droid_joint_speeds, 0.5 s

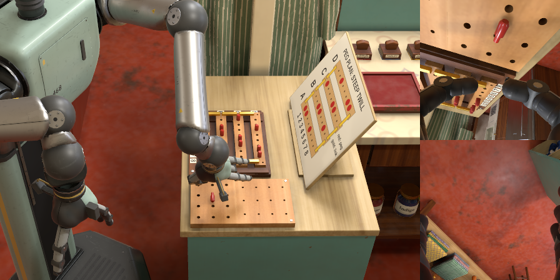R joints 158 59 -144 119 -85 30 45, 421 -383 282, 0 0 -100, 0 100 0, 126, tips 0 -75 145, 23 74 147, 0 74 147, -23 74 147. L joints 109 -13 -138 77 -72 38 -152, 499 82 70, -20 43 -88, -77 -62 -13, 22, tips 0 21 129, 23 -95 135, 0 -19 130, -23 -100 131. Torso joints 774. Base. Camera 1007 -999 1300, -32 67 -67, 90 44 1

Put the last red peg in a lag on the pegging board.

[0.00, 0.00, 0.00, 0.00, 0.00, 0.00, 0.00, 0.00, 0.000, 0.000, 0.000, 0.000, 0.000, 0.000, 0.000, 0.000, 0.000, 0.000, 0.000, 0.000, -0.03, -0.17, -0.10, -0.04, 0.08, -0.09, -0.24, 0.82, 0.000, 0.000, 0.000, 0.000, 0.000, 0.000, 0.000, 0.000, 0.000, 0.000, 0.000, 0.000, 0.000, 0.000, 0.000, 0.000]
